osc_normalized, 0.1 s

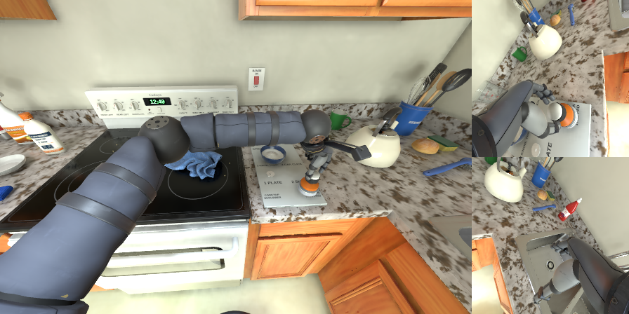R 253 -561 192, 0 0 -100, 71 -71 0, 96, tips 15 -12 123, 21 106 124, 4 106 125, -13 107 122, -28 104 102. L 519 -224 87, -1 0 -100, -71 70 0, 44, tips 13 -16 124, 25 -74 125, 6 -75 125, -10 -43 56, -22 -42 51. Base. Head 4 39. Camera 136 6 447, 78 5 -63, 7 -100 0

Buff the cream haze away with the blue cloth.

[0.000, 0.000, 0.000, 0.000, 0.000, 0.000, -1.00, 0.000, 0.000, 0.000, 0.000, 0.000, 0.000, 0.000, 0.000, 0.000, 0.000, 0.000, 0.000, 0.000, 0.000, 0.000, 0.010, 0.052, 0.079, -0.001, 0.000, 0.041, -0.22, 0.001, -0.009, -0.001, 0.000, 0.000, -0.006, 0.000, 0.006, -0.006, 0.000, 0.000, 0.000, -0.007, -0.005, -0.011, 0.000, 0.000, 0.000, 0.000, 0.000]
